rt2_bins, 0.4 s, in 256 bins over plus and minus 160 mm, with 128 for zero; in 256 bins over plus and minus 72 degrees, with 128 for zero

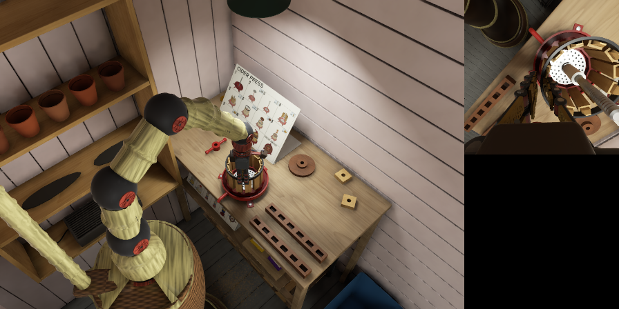R 366 -376 160, -1 1 -100, 99 -15 -1, 17. Base. Camera -498 -314 1442, 61 -2 -79, -9 -99 -5

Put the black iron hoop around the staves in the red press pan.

0 128 127 154 128 128 128 222 128 128 128
